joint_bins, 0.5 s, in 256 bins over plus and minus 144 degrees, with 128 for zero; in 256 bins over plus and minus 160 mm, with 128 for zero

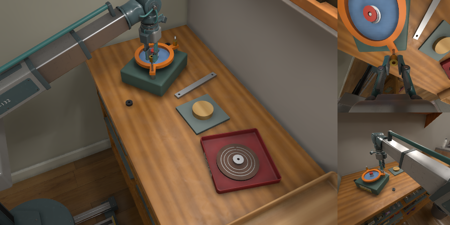R joints -9 103 141 141 0 -104 -27, 763 106 189, 0 0 -100, 59 -81 0, 19. Torso joints 614. Base. Camera 419 -774 916, 28 60 -75, 90 -44 -1

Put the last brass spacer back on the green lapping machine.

128 127 127 127 128 129 128 0 128 128 128 128
